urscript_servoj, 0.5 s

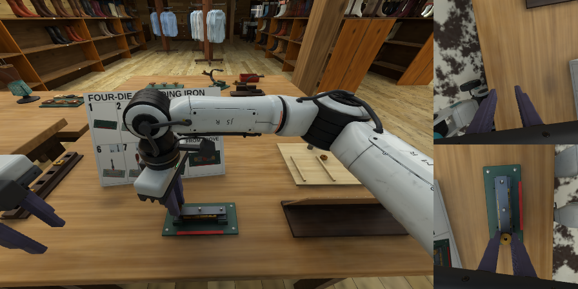R joints 92 5 -85 94 -87 95 -160, 380 54 71, 0 0 -100, -94 34 0, 21. L joints 110 75 -97 128 101 -96 -45, 340 310 98, 0 0 -100, 99 -13 0, 38. Torso joints 242. Base. Head -9 39. Camera 155 -13 442, 77 -12 -63, -15 -99 0
servoj([1.6134, 0.0801, -1.4800, 1.6465, -1.5195, 1.6573, -2.7938]) # right
rq_move(213) # right
servoj([1.9143, 1.3095, -1.6888, 2.2270, 1.7693, -1.6836, -0.7814]) # left
rq_move(179) # left
set_torso([0.242])
set_base([0.000, 0.000, 0.0000])
set_head([-0.1553, 0.6803])

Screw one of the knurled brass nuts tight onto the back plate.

servoj([1.5999, 0.0859, -1.4925, 1.6556, -1.5326, 1.6465, -2.7924]) # right
rq_move(233) # right
set_base([0.000, 0.000, -0.0002])
